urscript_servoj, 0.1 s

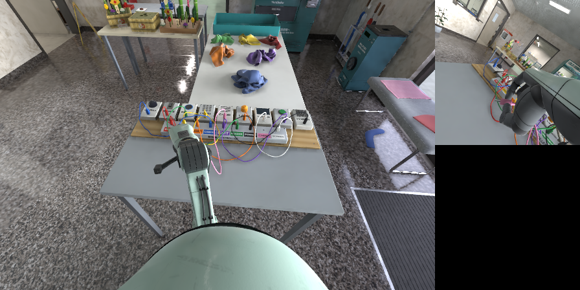R joints -19 9 141 6 -95 -3, 530 198 122, 29 14 -95, 85 41 32, 1, tips 23 41 128, 27 68 131, 8 54 76, -14 52 67. Torso joints 503. Base. Camera 106 9 678, 63 7 -77, 11 -99 0
servoj([-0.3297, 0.1616, 2.4668, 0.0982, -1.6624, -0.0607])
rq_move(254)
set_thumb([0.023, 0.041, 0.128])
set_index([0.027, 0.068, 0.131])
set_middle([0.008, 0.054, 0.076])
set_ring([-0.014, 0.052, 0.067])
set_torso([0.503])
set_base([0.000, 0.000, 0.0000])

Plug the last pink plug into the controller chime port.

servoj([-0.1870, 0.1699, 2.4814, 0.2131, -1.6578, -0.2800])
rq_move(255)
set_thumb([0.024, 0.057, 0.120])
set_index([0.027, 0.053, 0.121])
set_middle([0.008, 0.053, 0.076])
set_base([0.000, 0.000, 0.0002])
